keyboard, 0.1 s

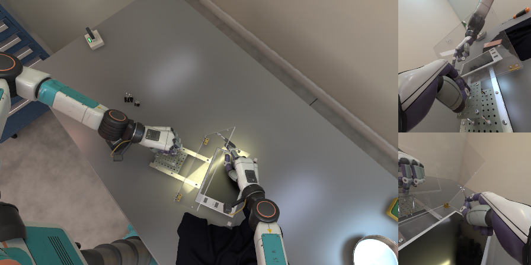R 29 835 208, -44 82 37, 14 -35 93, 0, tips 33 78 94, 29 112 115, 5 29 74, -8 26 68, -19 29 65. L -145 816 245, 32 94 -12, -94 33 9, 0, tips 21 -44 80, 19 -42 115, 6 -36 87, -9 -31 78, -20 -32 71. Camera 886, -7 93 36, 100 8 0

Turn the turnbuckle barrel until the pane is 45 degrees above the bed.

R> d8 r2 w11 L> index -1 -1 1
